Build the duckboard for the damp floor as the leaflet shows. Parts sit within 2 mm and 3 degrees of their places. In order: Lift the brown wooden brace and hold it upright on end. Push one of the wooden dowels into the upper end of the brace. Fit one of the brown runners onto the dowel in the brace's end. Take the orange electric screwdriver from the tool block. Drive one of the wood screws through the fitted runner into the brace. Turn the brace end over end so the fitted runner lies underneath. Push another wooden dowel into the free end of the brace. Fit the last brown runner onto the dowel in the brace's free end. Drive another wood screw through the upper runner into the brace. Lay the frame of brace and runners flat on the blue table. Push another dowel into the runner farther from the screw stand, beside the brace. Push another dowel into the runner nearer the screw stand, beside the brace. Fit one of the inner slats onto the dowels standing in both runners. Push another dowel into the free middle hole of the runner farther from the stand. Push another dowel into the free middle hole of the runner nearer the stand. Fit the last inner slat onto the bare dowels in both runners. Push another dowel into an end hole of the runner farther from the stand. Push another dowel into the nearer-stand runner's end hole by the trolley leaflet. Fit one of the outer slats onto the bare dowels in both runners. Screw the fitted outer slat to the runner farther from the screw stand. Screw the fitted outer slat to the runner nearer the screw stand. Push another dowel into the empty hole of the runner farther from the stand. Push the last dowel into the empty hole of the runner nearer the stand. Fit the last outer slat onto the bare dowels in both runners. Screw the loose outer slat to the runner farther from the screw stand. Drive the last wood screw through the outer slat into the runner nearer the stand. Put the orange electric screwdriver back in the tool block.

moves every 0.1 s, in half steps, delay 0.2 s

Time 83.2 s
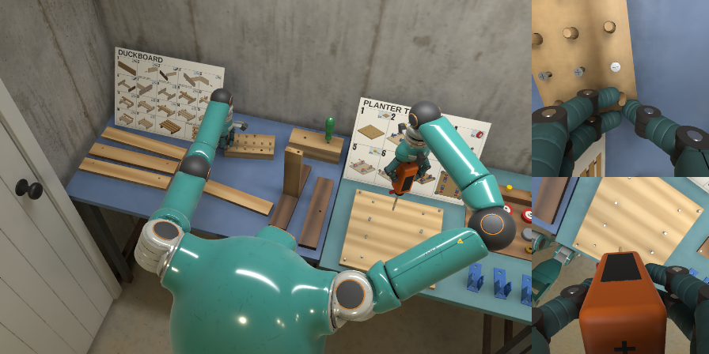C555 R595779446500600498596500528035t500475644i512527647m488527646e621733379 L464857537500600500473500404000t500509645i512492647m488495646e448799464

Li500507498
hold
Li500508497
hold
hold
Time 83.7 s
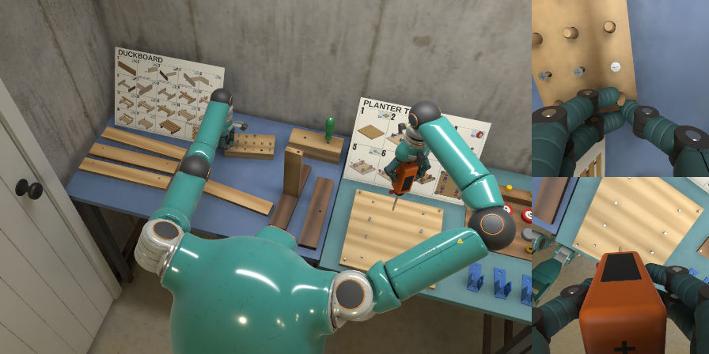C555 R595779446500600498596500528035t500475644i512527647m488527646e621733379 L464857537500600500473500404000t500508645i512491647m488497645e448799464

hold
hold
hold
hold
hold
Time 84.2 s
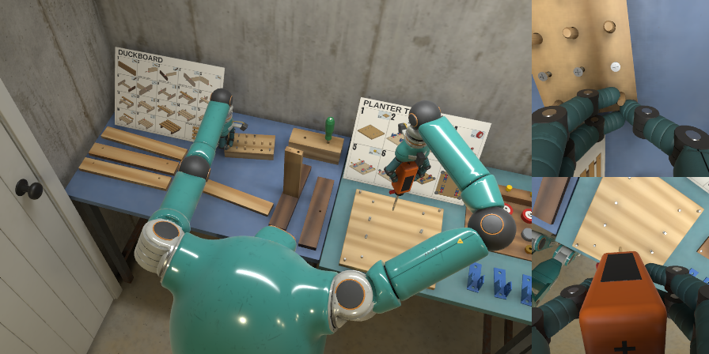C555 R595779446500600498596500528035t500475644i512527647m488527646e621733379 L464857537500600500473500404000t500508645i512491647m488497645e448799464

hold
hold
hold
L500478500
L500454500
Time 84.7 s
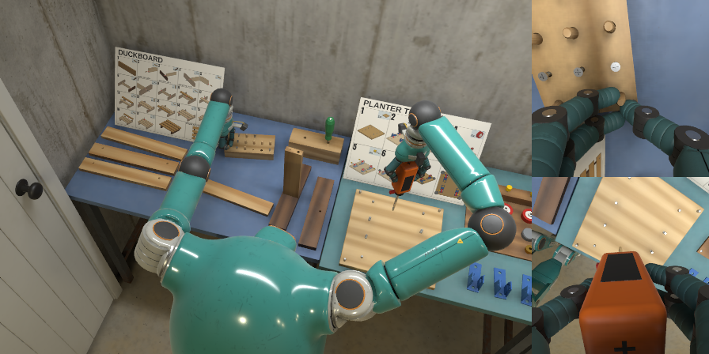C555 R595779446500600498596500528035t500475644i512527647m488527646e621733379 L464857537500600500473500404000t500508645i512491647m488497645e448799464

L503426498500502500500
L511412491499506498500
L534410475501520497500
L556420457501532497500
L559436455502534499500e487504501
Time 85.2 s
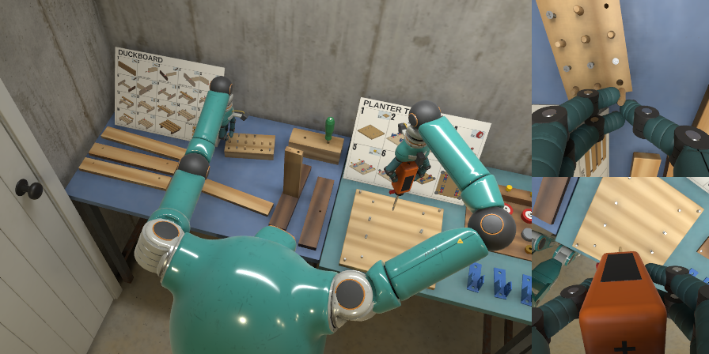C555 R595779446500600498596500528035t500475644i512527647m488527646e621733379 L469836534501600501463502407000t500508645i512491647m488497645e448798464

L550452463502530499500e458482511
L542462465499526498500e457472514
L549456461498528497500e470464513
L565440452500536496500e480454514
L575428446500542496500e492444514
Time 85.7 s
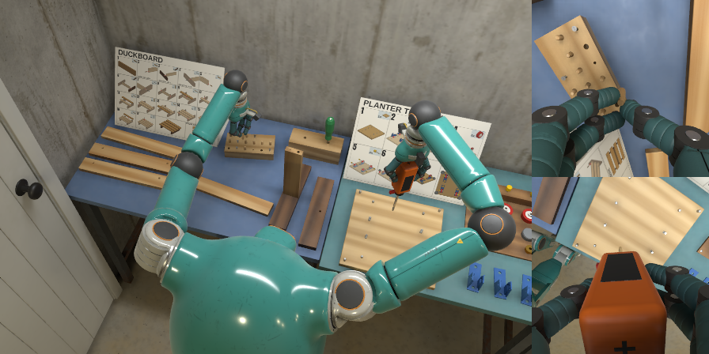C555 R595779446500600498596500528035t500475644i512527647m488527646e621733379 L483823523503600502438503421000t500508645i512491647m488497645e442795466

L576428443500544496500e504438514
L578428444500544496500e510428513
L577426445500544496500e515418510
L577428442500544496500e521412504
L577426442500544496500e529408499
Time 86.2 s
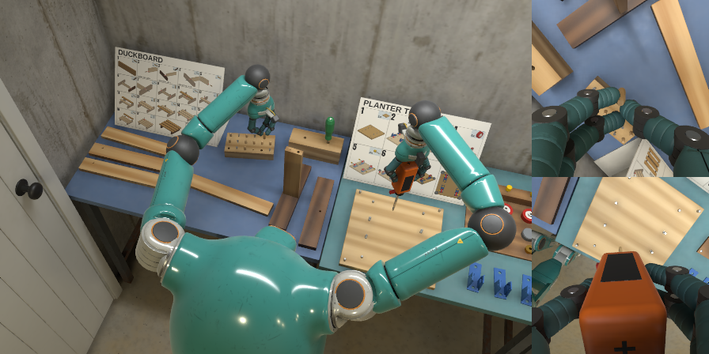C555 R595779446500600498596500528035t500475644i512527647m488527646e621733379 L502806509505600501414505449000t500508645i512491647m488497645e443777469

L575432446500542496500e534410494
L568446450498540497500e535422488
L550472463498528497500e524450490
L525506483498514497500e507488496
L505528497499504498500
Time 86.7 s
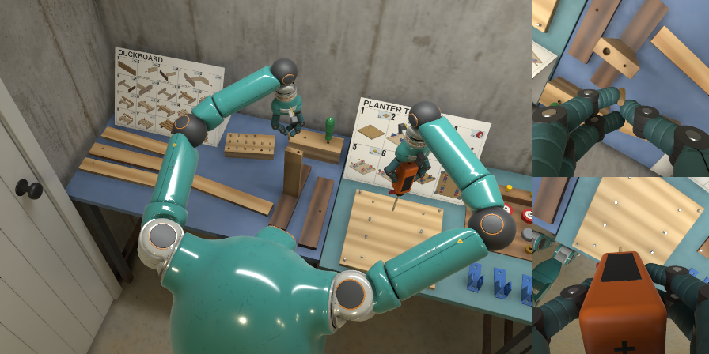C555 R595779446500600498596500528035t500475644i512527647m488527646e621733379 L520790495508600498402507482000t500508645i512491647m488497645e451756467

L498518501
hold
hold
hold
hold
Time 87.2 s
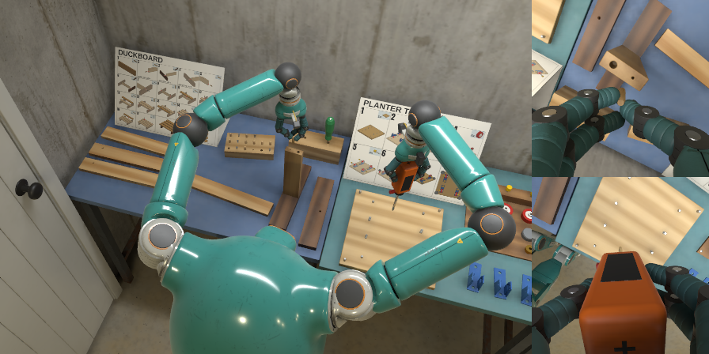C555 R595779446500600499596500528035t500475644i512527647m488527646e621733379 L521794495508600497402508484000t500508645i512491647m488497645e450758468

hold
L499498503
L500498504
hold
hold
hold
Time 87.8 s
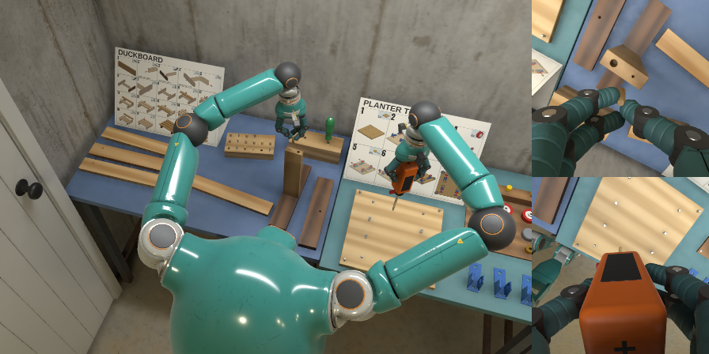C555 R595779446500600498596500528035t500475644i512527647m488527646e621733379 L521794495509600497402508484000t500508645i512491647m488497645e451758468

L507504489501500502500
L514508477
L517510474500500504500
L516510476
L511510484499500503500
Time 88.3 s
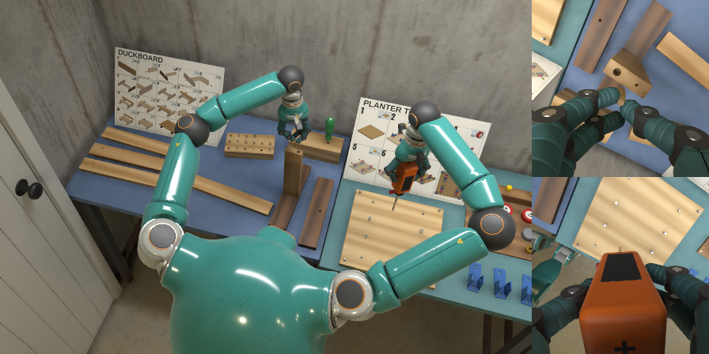C555 R595779446500600498596500528035t500475644i512527647m488527646e621733379 L524796491506600498401506484000t500508645i512491647m488497645e452758467

L505510492
hold
hold
hold
L500502500
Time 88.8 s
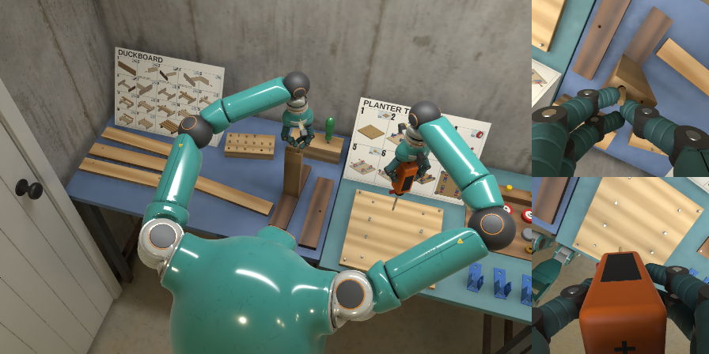C555 R595779446500600498596500528035t500475644i512527647m488527646e621733379 L525797490506600497401505484000t500508645i512491647m488497645e454759467

L500506500
L500508500
L500508500
L500506500
hold
hold
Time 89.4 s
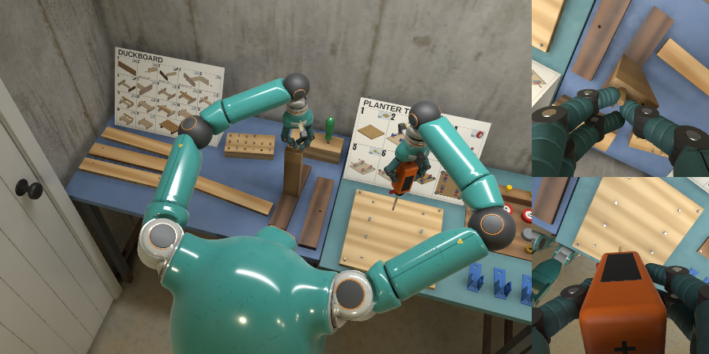C555 R595779446500600498596500528035t500475644i512527647m488527646e621733379 L525799490506600497401505484000t500508645i512491647m488497645e453760467

hold
L498504501
L500504500t500497499i500506498
Lt500499500i500502500
Lt500501500i500499500m500499500
L498500501t500502500i500498500m500497500
L500496500t500504500i500497499m500496500
L499484498t500505500i500496499m500495500
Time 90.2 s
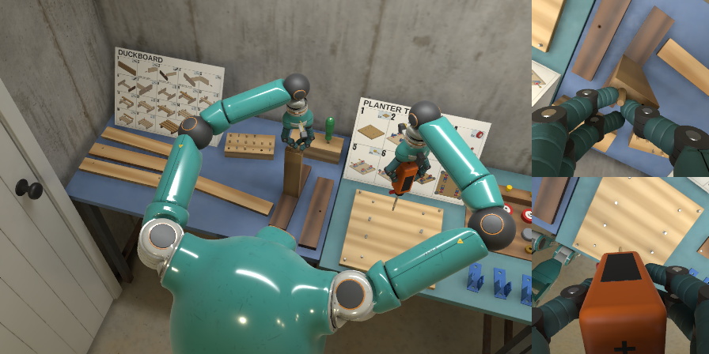C555 R595779446500600498596500528035t500475644i512527647m488527646e621733379 L525799490505600497401505484000t500510645i512489647m488496645e453760467

L499474498t500505500i500496500m500492501
L500470500i500497500m500493501
L503474498i500499500
L518486494503500505500m500497501e526472489
L531496493506500510500e542466484
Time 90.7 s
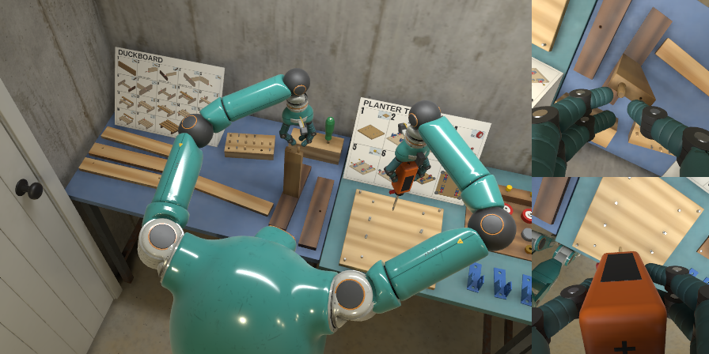C555 R595779446500600498596500528035t500475644i512527647m488527646e621733379 L525793489506600498401505484012t500515645i512485647m488487646e455757467

Ri500468486 L525506495505500509500e532480488
L508516498
L498514501
L497516502
L500520500
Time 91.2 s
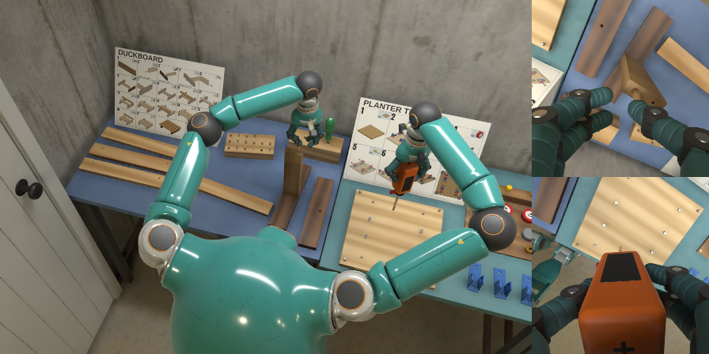C555 R595779446500600498596500528035t500475644i512527646m488527646e621733379 L529795489500600500401500484012t500515645i512485647m488486647e460754465

L502526499
L501534502
L499538503t500503502
L500540504
L500540504t500506504
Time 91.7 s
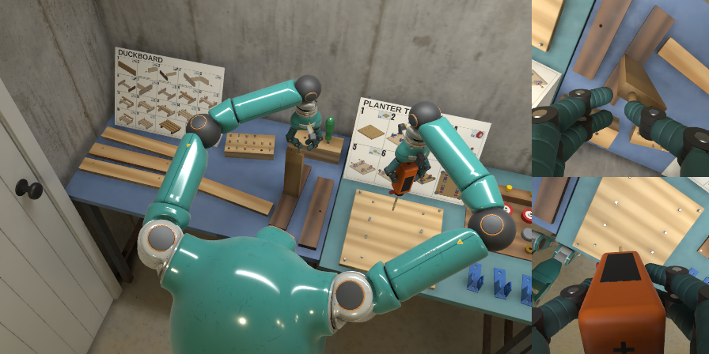C555 R595779446500600498596500528035t500475644i512527646m488527646e620733379 L529798488500600501401501484008t500510642i512485647m488486647e460756465

L501540506t500509505
L501542509t500512507
Lt500514508
Lt500516508
Lt500518509
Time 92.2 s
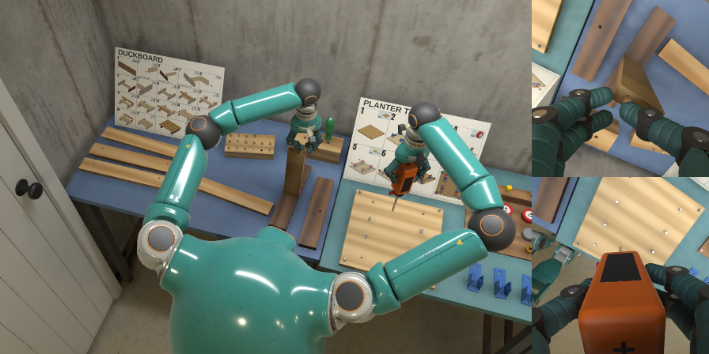C555 R595779446500600498596500528035t500475644i512527646m488527646e620733379 L529800487500600500401501484005t500508641i512485647m488486647e460757465

Lt500519509
Lt500520509
L500540507t500520508
L500544504t500519507
L500548504t500518506
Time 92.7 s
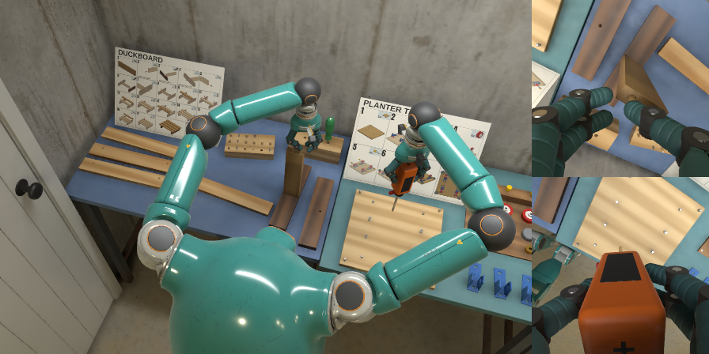C555 R595779446500600498596500528035t500475644i512527646m488527646e620733379 L529800488500600501401500484011t500514645i512485647m488486647e460757465

Lt500518506
L501548502
hold
hold
hold
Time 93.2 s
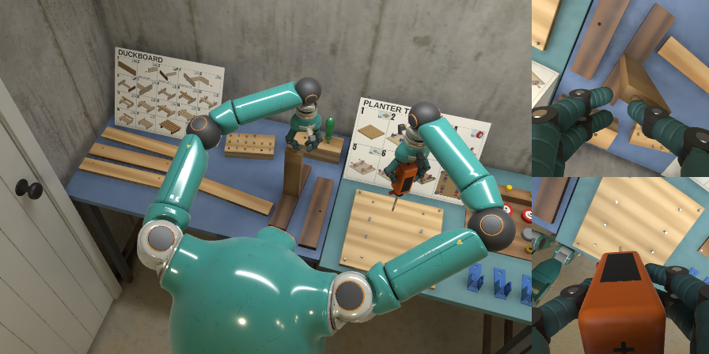C555 R595779446500600498596500528035t500475644i512527646m488527646e620733379 L529800488500600501401500484012t500515645i512485647m488486647e460756465

L501518502t500525504i500492500m500491500
L502486499t500536502i500484500m500483500
L509452488499502498500t500547499i500477500m500476500
L521422473501506497500t500521497i500476500m500476500
L543456447502514499500t500500498
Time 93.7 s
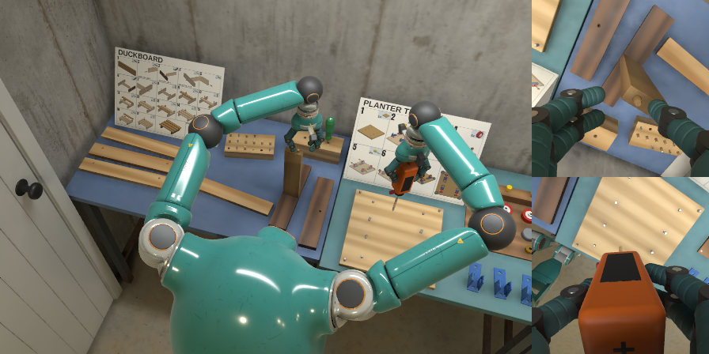C555 R595779447500600498596500528035t500475644i512527646m488527646e621733379 L530796488499600500401499484060t500548648i512471647m488471647e461755465

L555516437500518500500t500491499e537500485
L545570454498520501500t500492500e521530499
L524602481499520498500e503552510
L508620493499520498500e494566513
L505616492500520500500
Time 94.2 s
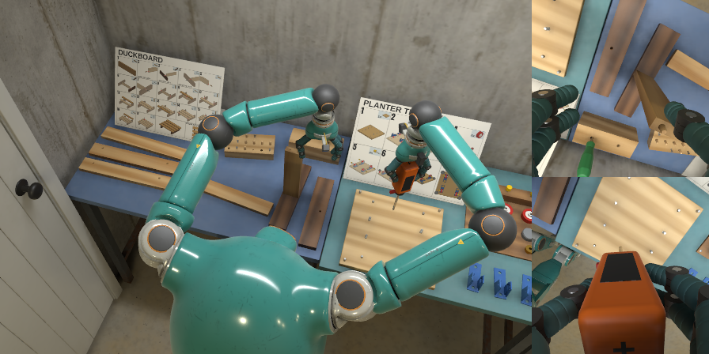C555 R595779446500600499596500528035t500475644i512527646m488527646e621733379 L540804476500600501400500502074t500547646i512455647m488455647e468757463

L508622490498520501500
L508622490498520501500
L508620493500520500500
L508616493500520500500
L507610491500516500500e508554493
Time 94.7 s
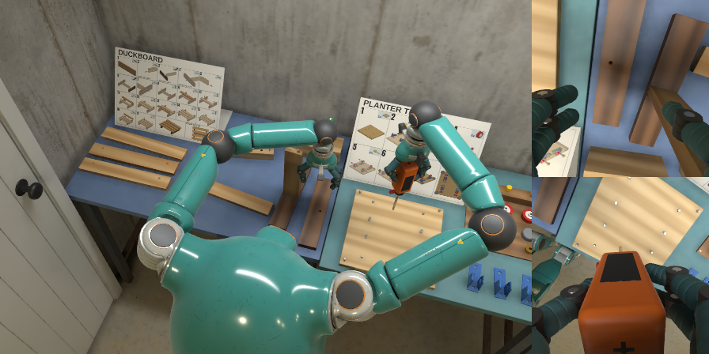C555 R595779446500600499596500528035t500475644i512527646m488527646e621733378 L542835474500600500402499520074t500546646i512455647m488455647e468774464

L505598492500512500500
L502576496
L500552500
L498528501
hold
